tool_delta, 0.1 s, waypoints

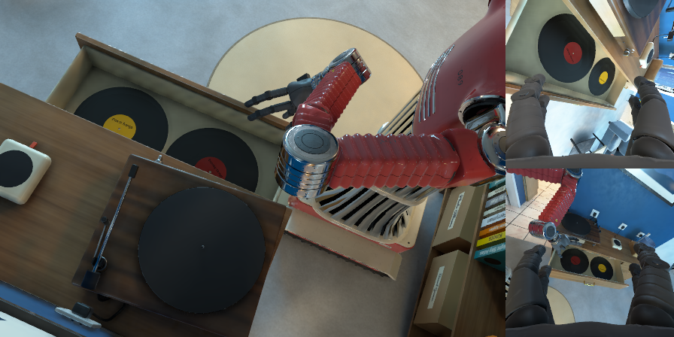R 263 656 783, -48 42 -77, -85 -43 30, 126, tips 18 -74 147, 18 74 147, -18 74 147, -18 -74 147. L 158 1000 521, -64 75 -14, -73 -66 -16, 126, tips 19 74 147, 18 -74 147, -18 -75 146, -18 74 146. Camera 1927, 10 93 35, 99 -11 0

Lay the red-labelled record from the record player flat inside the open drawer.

done
